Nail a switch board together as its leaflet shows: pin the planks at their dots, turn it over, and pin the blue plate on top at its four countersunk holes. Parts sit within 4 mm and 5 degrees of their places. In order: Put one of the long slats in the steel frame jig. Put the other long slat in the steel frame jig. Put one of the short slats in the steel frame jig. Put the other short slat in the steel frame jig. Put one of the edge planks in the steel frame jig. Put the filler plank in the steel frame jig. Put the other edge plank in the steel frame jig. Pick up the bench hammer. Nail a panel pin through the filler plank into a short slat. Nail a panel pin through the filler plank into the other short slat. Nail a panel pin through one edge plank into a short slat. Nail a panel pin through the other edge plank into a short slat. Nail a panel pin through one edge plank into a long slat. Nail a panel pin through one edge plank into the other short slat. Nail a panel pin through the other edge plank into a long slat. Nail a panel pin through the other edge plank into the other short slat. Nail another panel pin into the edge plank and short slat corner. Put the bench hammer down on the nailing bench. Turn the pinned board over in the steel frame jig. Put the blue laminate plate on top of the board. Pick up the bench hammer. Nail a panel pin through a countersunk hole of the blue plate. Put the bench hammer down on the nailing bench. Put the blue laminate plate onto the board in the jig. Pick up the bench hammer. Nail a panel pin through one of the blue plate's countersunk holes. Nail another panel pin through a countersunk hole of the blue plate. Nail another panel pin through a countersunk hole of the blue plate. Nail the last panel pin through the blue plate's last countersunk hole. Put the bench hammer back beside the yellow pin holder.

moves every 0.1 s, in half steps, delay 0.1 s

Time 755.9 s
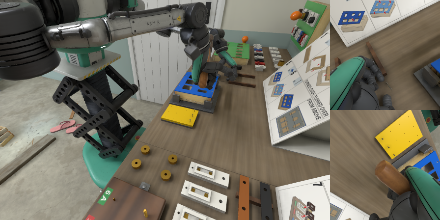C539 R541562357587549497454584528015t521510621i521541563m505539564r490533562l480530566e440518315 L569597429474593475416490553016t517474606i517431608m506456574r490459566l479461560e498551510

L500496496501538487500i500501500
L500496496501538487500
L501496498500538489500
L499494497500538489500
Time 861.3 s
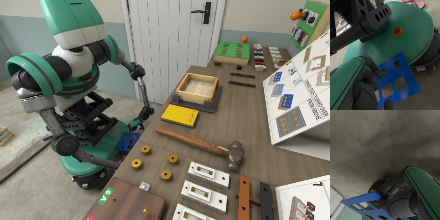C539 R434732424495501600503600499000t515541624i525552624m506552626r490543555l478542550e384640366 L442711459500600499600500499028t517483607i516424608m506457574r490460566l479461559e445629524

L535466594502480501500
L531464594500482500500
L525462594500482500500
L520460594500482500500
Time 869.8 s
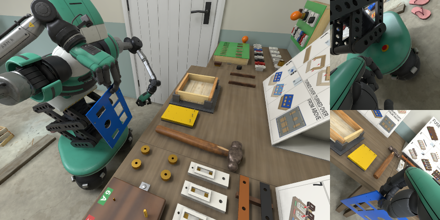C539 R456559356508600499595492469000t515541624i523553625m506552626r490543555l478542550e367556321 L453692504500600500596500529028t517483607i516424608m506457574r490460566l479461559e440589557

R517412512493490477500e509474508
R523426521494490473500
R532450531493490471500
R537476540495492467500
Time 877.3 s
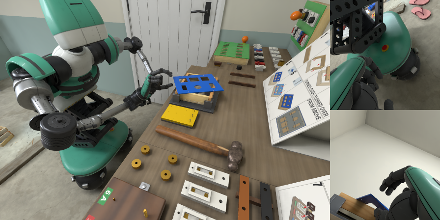C539 R500584407599492492493401507034t515523624i524571626m506571625r490541566l479539559e411592339 L453692504500600500596500529028t517483607i516424608m506457574r490460566l479461559e441589557

R450472504
R464472502
R478480501
hold
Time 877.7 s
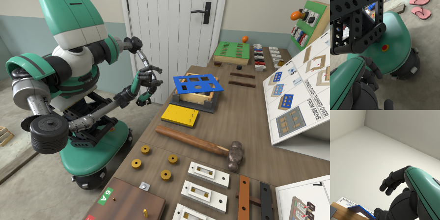C539 R490579408599492492493401507034t515523624i524571626m506571625r490541566l479539559e407591335 L453692504500600500596500529028t517483607i516424608m506457574r490460566l479461559e441589557

hold
R500500500
hold
R499500502e494518499
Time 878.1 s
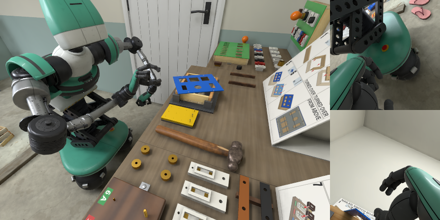C539 R489578408599492492492401507034t515523624i524571626m506571625r490541566l479539559e406591335 L453692504500600500596500529028t517483607i516424608m506457574r490460566l479461559e441589557

R500474511497496492500e458610510 L497506501
R500442511493496482500e433692538 L497512501e495520502
R498462495495502487500e409732589 L498512499e492524503
R497536486503504508500e396694607 L500504500e492516503
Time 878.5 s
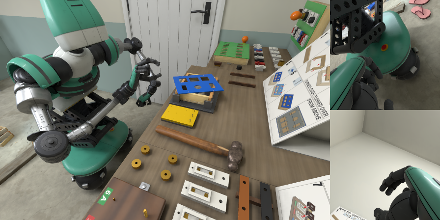C539 R489571410599485494486401510033t515523624i524571626m506571625r490541566l479539559e400610338 L453694505500600500596500529028t517483607i516424608m506457574r490460566l479461559e440591557

R499562488507502514500e420610578
hold
R500504500
R500502500
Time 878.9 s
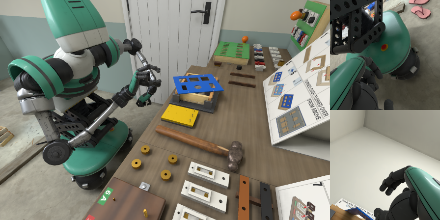C539 R489580408599492492492401507033t515523624i524571626m506571625r490541566l479539559e386635353 L453694504500600500596500529028t517483607i516424608m506457574r490460566l479461559e439593558

hold
Lt500501503i499497504
Lt501508511i498489513
Lt501518517i499478516
Lt498525513i500477510
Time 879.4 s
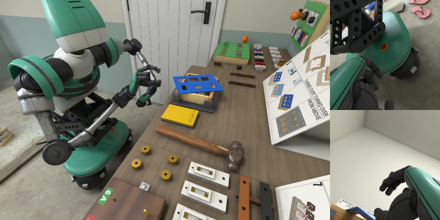C539 R489580408599492493492401507033t515523624i524571626m506571625r490541566l479539559e385635352 L453694504500600500596500529032t517485611i515419614m506457574r490460566l479461559e439593558

Lt498521505i501487503
Lt499510500i501493500
Lt500504499
hold
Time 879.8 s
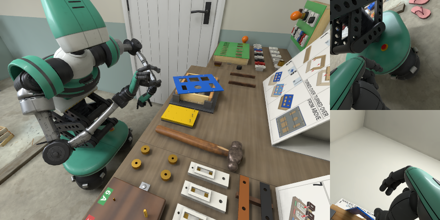C539 R489580408599492493492401507033t515523624i524571626m506571625r490541566l479539559e385635352 L453694504500600500596500529069t516511624i515396624m506457574r490460566l479461559e439593558

Lm499505499
Lm499501504
Lm499498507
Lm500498507
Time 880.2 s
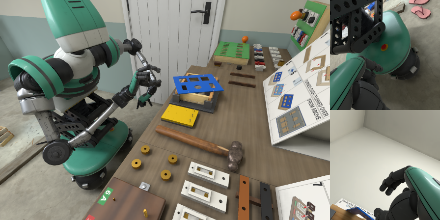C539 R489580408599492493492401507033t515523624i524571626m506571625r490541566l479539559e385635352 L453694504500600500596500529069t516512623i515396624m506460575r490460566l479461559e439593558

Lm500497507
Lm500497507
Lm499496507
Lm500496507
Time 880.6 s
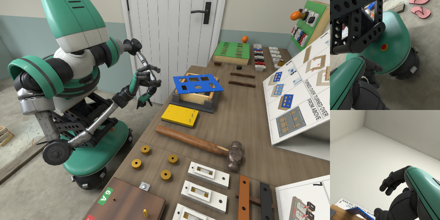C539 R489580408599492493492401507033t515523624i524571626m506571625r490541566l479539559e385635352 L453694504500600500596500529072t516512623i515396624m506456585r490460566l479461559e439593558

Lm500495507
Lm500495507
Lm499495506
Lm500494506
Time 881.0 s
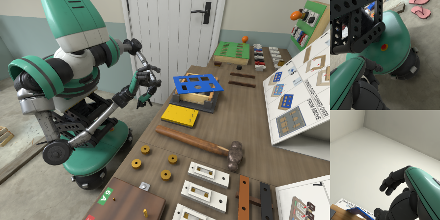C539 R489580408599492493492401507033t515523624i524571626m506571625r490541566l479539559e385635352 L453694504500600500596500529074t516512623i515396624m505450594r490460566l479461559e439593558

Lm500494506
Lm500493506
Re497506507 Lm500493506
Re492516518 Lm500492505
